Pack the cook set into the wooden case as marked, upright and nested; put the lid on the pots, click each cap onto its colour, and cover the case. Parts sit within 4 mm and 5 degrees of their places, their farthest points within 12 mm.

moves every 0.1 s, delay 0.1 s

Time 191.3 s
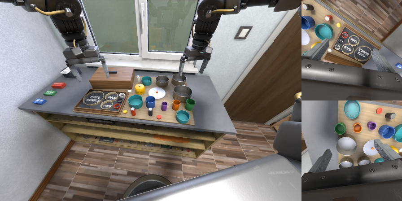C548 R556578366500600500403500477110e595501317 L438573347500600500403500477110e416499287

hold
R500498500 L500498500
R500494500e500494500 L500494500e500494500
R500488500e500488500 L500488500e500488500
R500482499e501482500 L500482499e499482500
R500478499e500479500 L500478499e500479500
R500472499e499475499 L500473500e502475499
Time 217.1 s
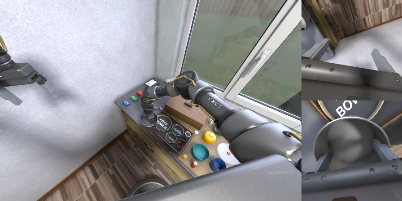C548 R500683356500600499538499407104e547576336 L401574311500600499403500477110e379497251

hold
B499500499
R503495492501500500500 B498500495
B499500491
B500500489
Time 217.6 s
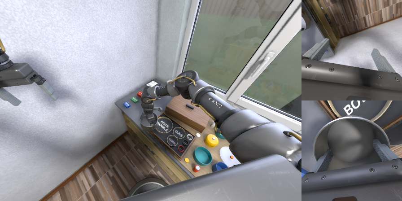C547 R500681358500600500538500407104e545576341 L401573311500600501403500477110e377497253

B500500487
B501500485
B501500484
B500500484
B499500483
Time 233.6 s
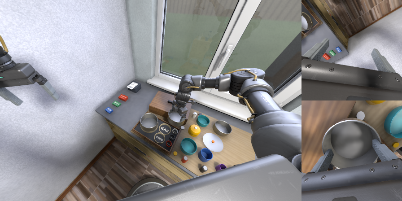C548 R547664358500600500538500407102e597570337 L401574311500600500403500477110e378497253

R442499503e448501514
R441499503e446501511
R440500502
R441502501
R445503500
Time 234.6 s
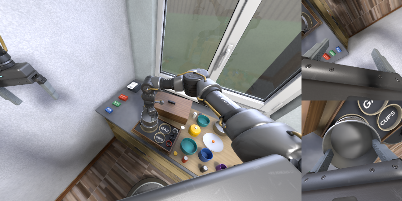C548 R501667359500600500538500407102e553574340 L401574311500600500403500477110e378497253

hold
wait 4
R500499500
hold
hold
hold
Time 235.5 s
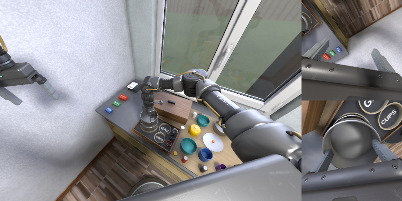C548 R500667359500600500538500407102e553574340 L401574311500600500403500477110e378497253

R500503499
R500507499
R500511499
R500514500
R500524499
R501533500
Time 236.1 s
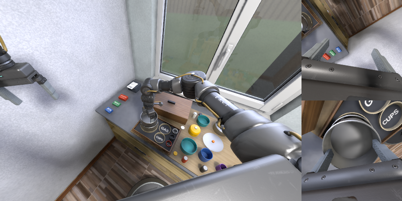C548 R500672359500600500538500407102e551578339 L401574311500600500403500477110e378497253

R501532500
R500525500
R499516499
R500511499
hold
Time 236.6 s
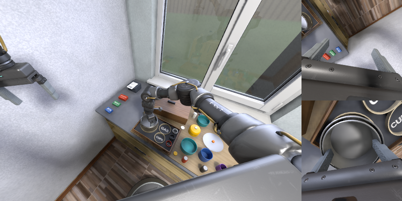C548 R500684359500600500538500407102e549585337 L401574311500600500403500477110e378497253

hold
hold
R500500500500500500490
hold
hold
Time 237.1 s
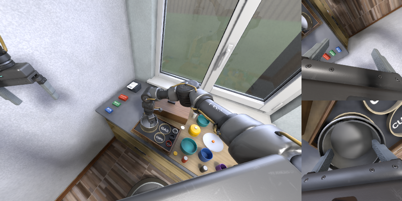C548 R500685359500600500538500407092e548586337 L401574311500600500403500477110e378497253

hold
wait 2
R500494500
R500486500e503488504
R500474500e506480506
R504467499
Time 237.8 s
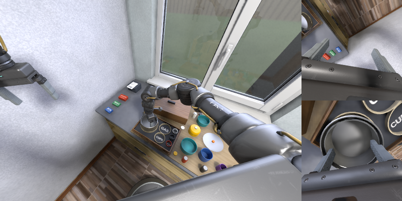C548 R500680359500600500538500407092e550582338 L401574311500600500403500477110e378497253

R518468499
R536477497500500500488
R550488497
R556496497
R558502496
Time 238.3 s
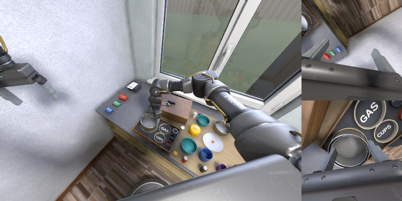C548 R515671358500600501538501407080e565576341 L401574311500600500403500477110e378497253

R556502495e552496495
R557502495e552494492
R557501495
R557501495
R558502495
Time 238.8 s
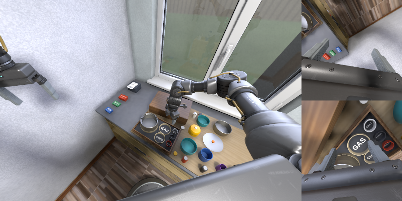C548 R544671356500600501538501407080e592574338 L401574311500600500403500477110e378497253

R557502496
R556502496
R556501495
R557501495e539493477
R556501496e536493476
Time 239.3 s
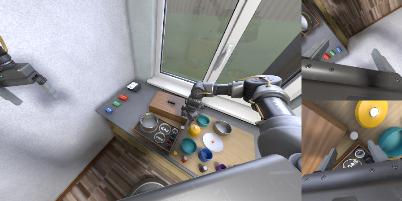C548 R572672354500600500538500407080e616573328 L401574311500600500403500477110e378497253

R557501496e534494475
R557501496e532496474
R558501496e529495475
R557501496
R557502495
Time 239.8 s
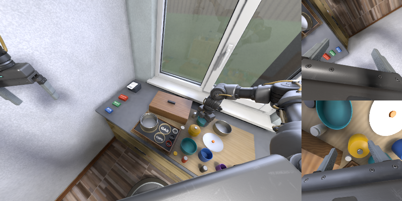C548 R601673353500600500538500407080e633569315 L401573311500600500403500477110e378497253

R557502495
R556503496
R556504496
R555506496
R551509496
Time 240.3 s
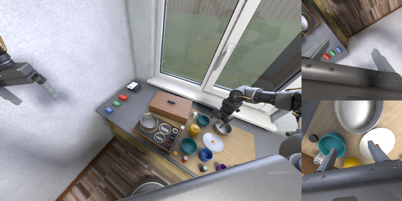C548 R629674351500600500538500407080e643568304 L401573311500600500403500477110e378497253

R546512496
R533514498
R519514499
R507509500
R502503500
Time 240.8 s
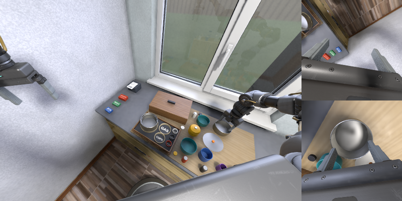C548 R647680350500600500538500407080e644571301 L401573311500600500403500477110e378497253

hold
hold
hold
R500511499e496503505
R500521499
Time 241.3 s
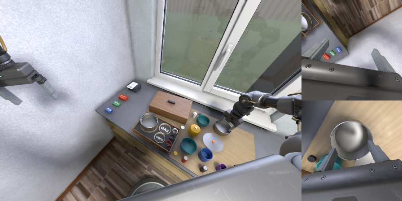C548 R647681350500600500538501407080e644572301 L401573311500600500403500477110e378497253

R500523500
R500517500
R500511500
R499507500500500500515
R499504501
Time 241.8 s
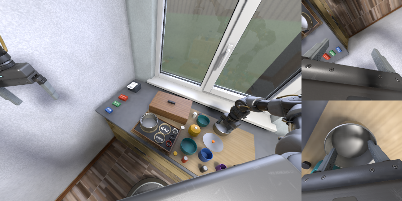C548 R647690349500600500538500407080e641577305 L401574311500600500403500477110e378497253

R500503500
hold
hold
hold
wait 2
R500495500
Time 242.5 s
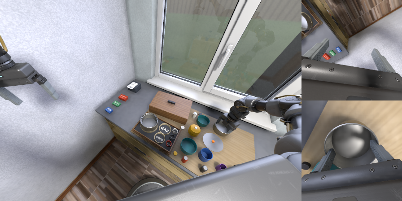C547 R647691350500600500538500407091e641577305 L401574311500600500403500477110e378497253

R500488500
R498475500
R493465500
R480458501
R468459502
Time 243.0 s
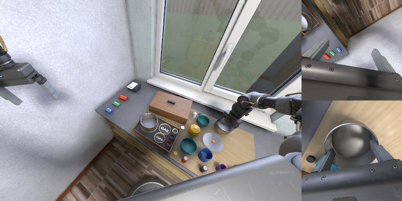C548 R645680349500600500538500407091e644572302 L401574311500600500403500477110e378497253

R457465504
R451474504e496489509
R446483504e491492514
R445489504e487497519
R443493504e483501523
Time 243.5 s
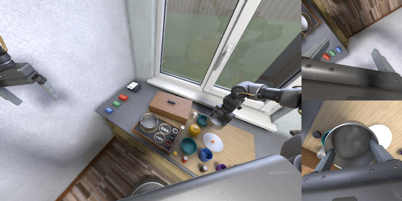C548 R622666351500600500538500407091e644565303 L401574311500600500403500477110e378497253

R443496504e479501526
R443498505e475501529
R443499504
R443499504
R443499504
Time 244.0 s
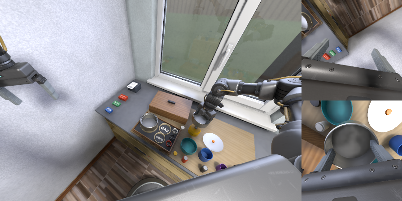C548 R593664353500600500538500407091e633565315 L401573311500600500403500477110e378497253

R443499504
R443499504
R443499504
R442499504e455502526
R443499505
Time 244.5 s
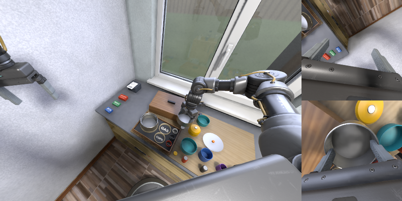C548 R565664355500600500538500407091e615568329 L401573311500600500403500477110e378497253

R444499504
R442499504
R443499504
R442499505
R444500504e447502510
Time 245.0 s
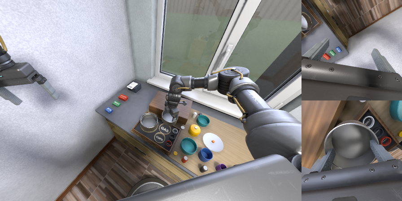C548 R536664357500600500538500407091e591570339 L401573311500600500403500477110e378497253

R443501504e445501507
R443502504
R447504504
R452506503
R466509502
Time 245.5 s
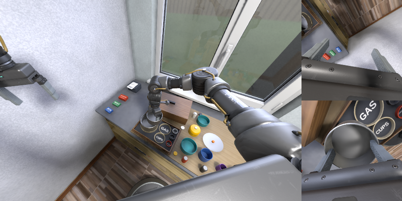C548 R508666359500600500538500407091e563572341 L401574311500600500403500477110e378497253

R478510501
R491507501
hold
hold
hold
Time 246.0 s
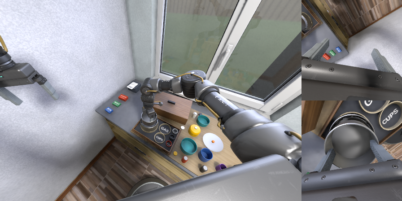C548 R500669359500600500538500407091e552575340 L401574311500600500403500477110e378497253

hold
R500505499
R501511499
R501514499
R501514500
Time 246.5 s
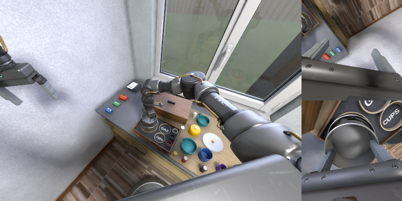C548 R500673359500600500538500407091e552578339 L401574311500600500403500477110e378497253

R500520500
R500527500
R499527500
R500521500
R500513500
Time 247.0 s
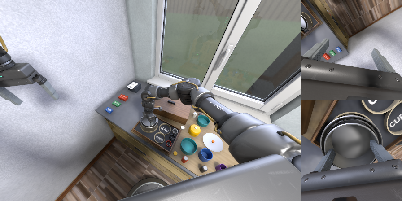C548 R500684359500600500538500407091e549585337 L401574311500600500403500477110e378497253

R501508500
R500504500
hold
hold
hold
hold
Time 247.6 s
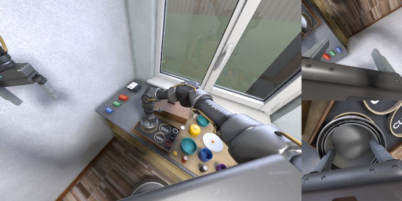C548 R500686359500600500538500407090e548587337 L401574311500600500403500477110e378497253

R500500500500500500490
hold
hold
hold
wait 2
R500494500
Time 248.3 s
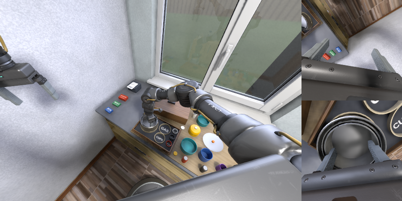C548 R500686359500600500538500407080e548587336 L401574311500600500403500477110e378497253

R500486500
R500473500
R503464498e511474509
R515466490
R530475480500500500488
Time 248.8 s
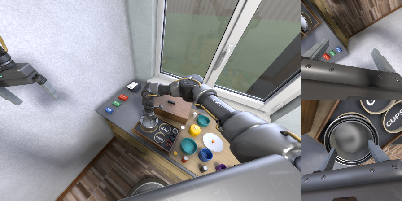C548 R501675359500600500538500407080e551580339 L401574311500600500403500477110e378497253

R543490472
R549500469
R551507466
R551507466
R550507466
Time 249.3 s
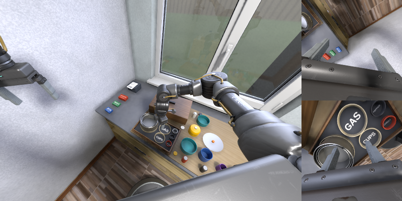C548 R523672344499600501538501407068e575577340 L401573311500600500403500477110e378497253

R550507466e548504488
R550507467e547502486
R551508466e548502483
R550509467
R549509467
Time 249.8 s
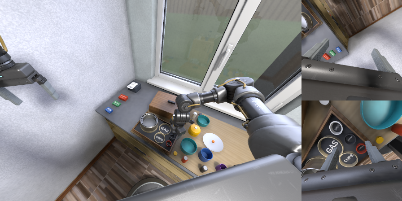C548 R548676328500600501538501407068e600579334 L401574311500600500403500477110e378497253

R547509469
R542510471
R532511479
R520511487
R510507494
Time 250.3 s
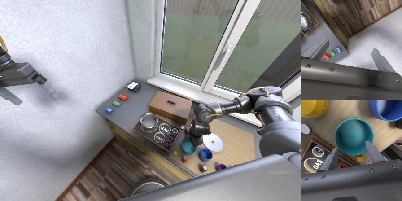C547 R569681315500600500538501407068e622582322 L401574311500600500403500477110e378497253

hold
hold
hold
hold
R500510500
